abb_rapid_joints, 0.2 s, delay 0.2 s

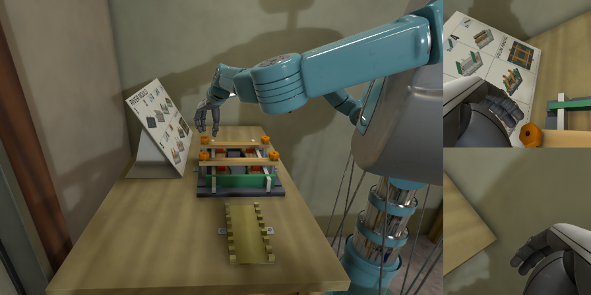R joints 15 7 -11 124 -24 -110 45, 429 -276 148, 0 -1 -100, 69 -73 1, 47, tips 15 15 124, 21 78 125, 4 78 126. L joints 71 27 -78 77 49 -55 36, 604 119 131, -1 0 -100, -94 33 1, 47, tips 15 -16 125, 21 -78 126, 4 -78 126. Torso joints 383. Base. Camera 186 809 431, 42 -81 -41, -88 -47 2
T_ROB_R: MoveAbsJ [15.0,6.8,-10.8,124.0,-24.1,-110.2,44.5], vmax, fine, tool0;
T_ROB_R: g_MoveTo 47.3;
T_ROB_R: Set_thumb [15.0,15.5,124.0];
T_ROB_R: Set_index [21.3,78.0,125.4];
T_ROB_R: Set_middle [3.9,77.7,125.7];
T_ROB_L: MoveAbsJ [70.6,27.5,-77.8,76.9,49.2,-54.6,35.7], vmax, fine, tool0;
T_ROB_L: g_MoveTo 46.8;
T_ROB_L: Set_thumb [15.2,-16.0,124.6];
T_ROB_L: Set_index [20.9,-77.7,125.6];
T_ROB_L: Set_middle [3.9,-78.0,125.5];
Set_torso [382.8];
Set_base [0.0,0.0,0.0];

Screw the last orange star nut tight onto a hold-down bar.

T_ROB_R: g_MoveTo 47.8;
T_ROB_R: Set_thumb [14.5,15.4,124.0];
T_ROB_R: Set_index [20.7,78.2,125.3];
T_ROB_R: Set_middle [3.8,77.8,125.6];
T_ROB_L: MoveAbsJ [68.5,22.4,-77.5,69.9,40.9,-56.2,47.5], vmax, fine, tool0;
T_ROB_L: Set_thumb [15.9,-15.5,124.7];
T_ROB_L: Set_index [20.3,-78.2,125.6];
T_ROB_L: Set_middle [4.1,-78.0,125.6];
Set_base [0.1,0.0,0.0];
